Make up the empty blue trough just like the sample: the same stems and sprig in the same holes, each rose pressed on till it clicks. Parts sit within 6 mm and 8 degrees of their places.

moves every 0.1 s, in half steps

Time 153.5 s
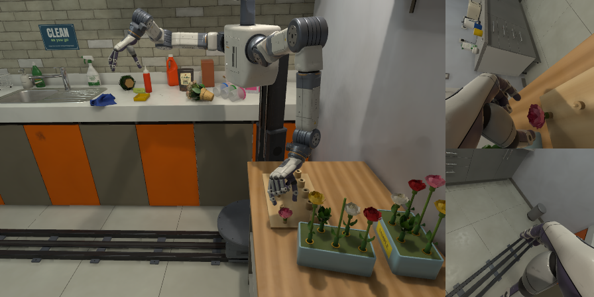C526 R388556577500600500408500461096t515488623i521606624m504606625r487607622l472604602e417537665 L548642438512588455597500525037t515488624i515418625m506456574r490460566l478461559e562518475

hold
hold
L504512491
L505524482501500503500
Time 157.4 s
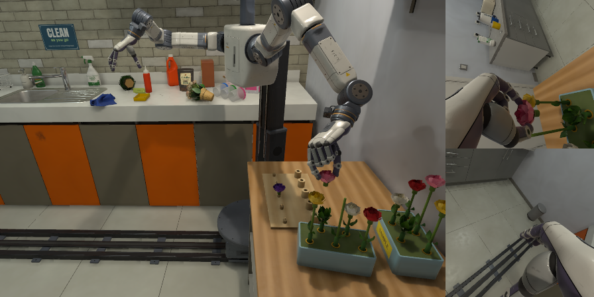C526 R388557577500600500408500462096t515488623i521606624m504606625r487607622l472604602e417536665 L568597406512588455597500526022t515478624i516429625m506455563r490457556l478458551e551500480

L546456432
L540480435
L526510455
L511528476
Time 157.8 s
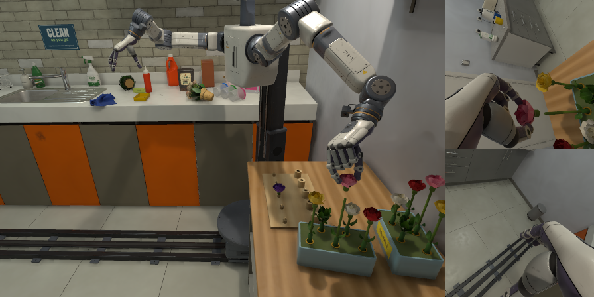C526 R388556577500600500408500461096t515488623i521606624m504606625r487607622l472604602e417537665 L575595395512588455597500526022t515478624i516429625m506455563r490457556l478458551e555507477

L503522492498500499500
hold
Lt502486497i501513497
hold
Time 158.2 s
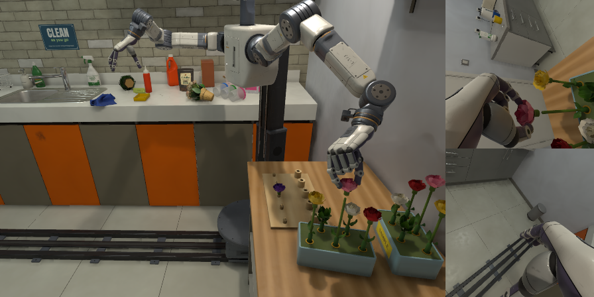C526 R388557577500600500408500462096t515488623i521606624m504606625r487607622l472604602e417537665 L575596395512588454597500526022t516478624i516429625m506455563r490457556l478458551e557509477

hold
L499504502
L499506504
L499508504
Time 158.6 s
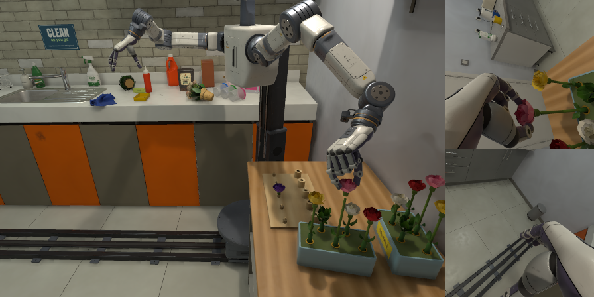C526 R388556577500600500408500461096t515488623i521606624m504606625r487607622l472604602e417537665 L575597395512588454597500526021t516478624i515429625m506455563r490457556l478458551e557509477

L499508502
L498510499
L499508497
L501506496
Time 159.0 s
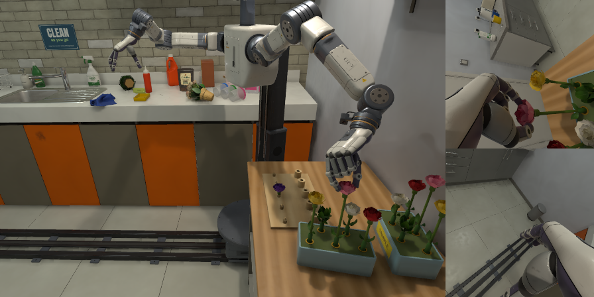C526 R388557577500600500408500461096t515488623i521606624m504606625r487607622l472604602e417537665 L574599395512588454597500526021t516478624i515429625m506455563r490457556l478458551e557510476

L499504494
L498506496
L500508500
L501508503
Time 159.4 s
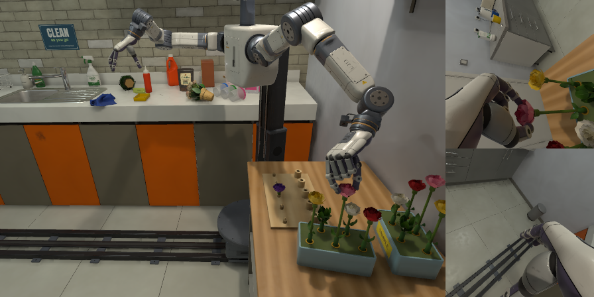C526 R388557577500600500408500461096t515488623i521606624m504606625r487607622l472604602e417537665 L574600395512588454597500526021t516478624i515429625m506455563r490457556l478458551e558511476

L501508503
L501510503
L501510503
L500508500
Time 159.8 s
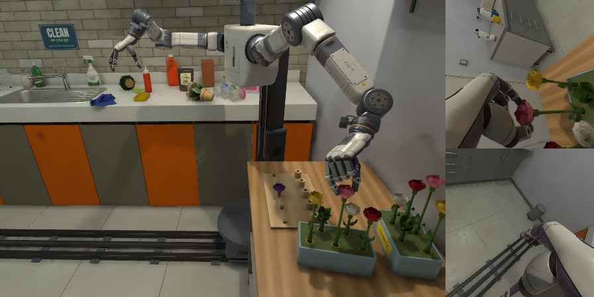C526 R388556577500600500408500461096t515488623i521606624m504606625r487607622l472604602e417537665 L574602395512588454597500526021t516478624i515429625m506455563r490457556l478458551e558512476

L500500500
hold
hold
Lt500487497i501514497
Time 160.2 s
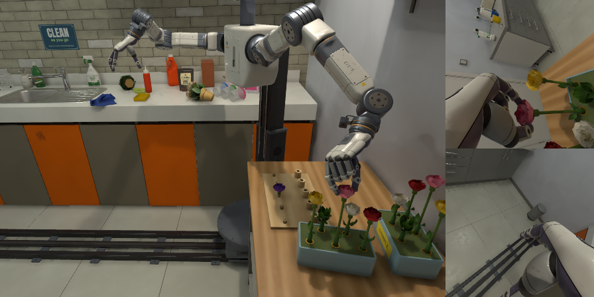C526 R388557577500600500408500462096t515488623i521606624m504606625r487607622l472604602e417537665 L574601395512588454597500526021t516478624i515429625m506455563r490457556l478458551e558512476

hold
hold
L501498498t500492499i501508499
Lt500499500i500501500
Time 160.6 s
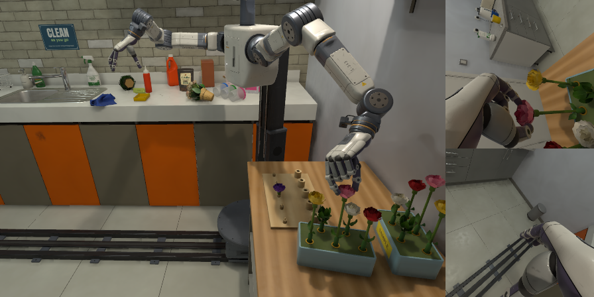C526 R388557577500600500408500462096t515488623i521606624m504606625r487607622l472604602e417537665 L574601395512588454597500526022t516479624i514428625m506455563r490457556l478458551e558512476

L500494500t500502500i500498500
L499492502t500503500i500497500
L499486502
L497484501
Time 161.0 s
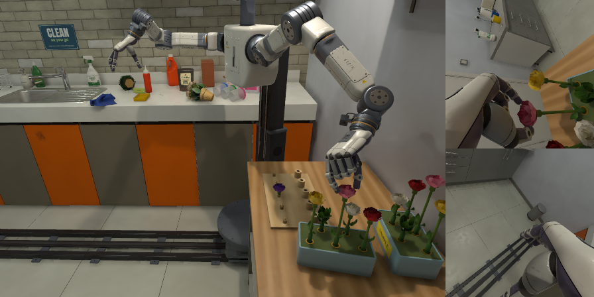C526 R388556577500600500408500462096t515488623i521606624m504606625r487607622l472604602e417537665 L574599395512588454597500526026t516481624i514425625m506455563r490457556l478458551e558510476

Lm500501504r500501502l500501501
Lt500501500i501499500m500502507r500502506l501502505
Lm500502507r500501505l500501504
Lm500500506r500501503l501502504
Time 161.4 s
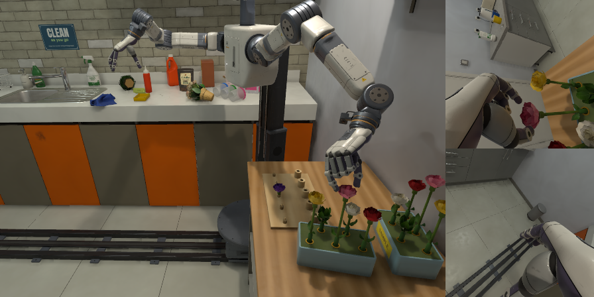C526 R388557577500600500408500461096t515488623i521606624m504606625r487607622l472604602e417537665 L574599395512588454597500526027t515482624i515425625m506457570r490459561l478460555e557510477

Li500499500m500499505r500502504l501501504
Lt500495500i500504500r500501505l501501504
L503500499
L506500499t500489500i500511500
